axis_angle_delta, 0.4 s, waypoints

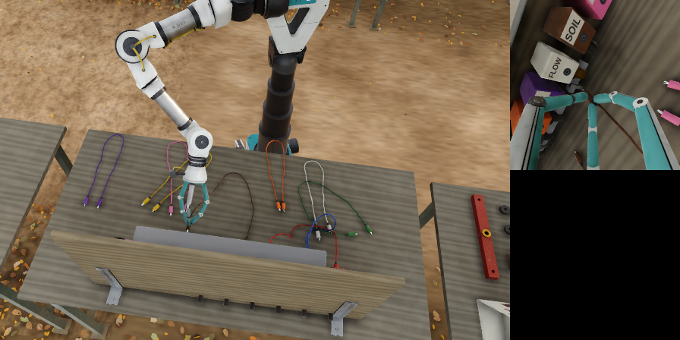R 561 -490 102, 65 -27 -71, -66 26 -71, 11, tips 0 -21 200, 7 0 197, -8 -1 196. Base. Camera 1186 -474 1426, -50 16 -85, 23 97 5

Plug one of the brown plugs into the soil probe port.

position: 0.1 -9.3 0.4; rotation: 0.01 -0.14 0.99 2.1; gripper: 1.5; thumb: 0.0 0.0 0.0; index: -1.8 -0.2 -0.7; middle: 1.8 -0.1 -0.7
base: 0.0 0.0 0.0
